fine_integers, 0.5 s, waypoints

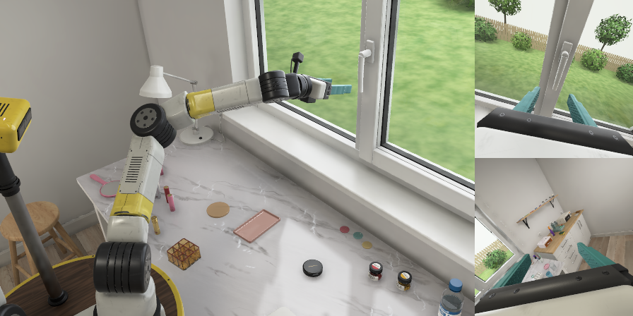R 413 -239 1336, 67 70 -23, 63 -71 -32, 110. L 22 925 1299, -4 95 -32, 100 5 3, 66. Camera 958 -17 1906, -72 44 -54, 57 82 -10
41318,-23913,133640,-19909,-4855,-13583,11000,2178,92540,129948,-13852,-14916,-10289,6601

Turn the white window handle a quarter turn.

41315,-23922,133633,-19903,-4844,-13594,11000,2283,94114,129729,-14179,-14235,-10587,6601
